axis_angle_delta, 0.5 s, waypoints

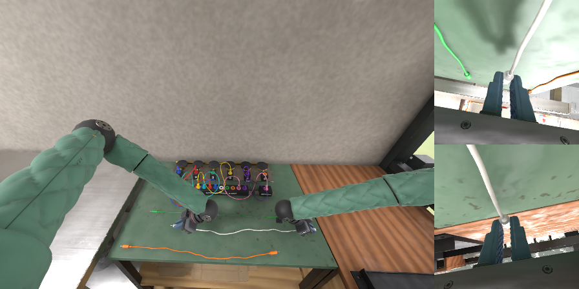R 569 -429 40, 1 -74 -67, 100 1 0, 11. L 566 205 39, 3 74 -67, -100 4 0, 11. Base. Camera 155 0 812, 81 3 -58, 3 -100 0

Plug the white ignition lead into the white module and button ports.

right position: -1.6 13.8 6.2; rotation: 0.63 -0.54 -0.55 26.2; gripper: 0.0
left position: -1.5 0.9 6.0; rotation: -0.82 -0.39 0.41 23.3; gripper: 0.0
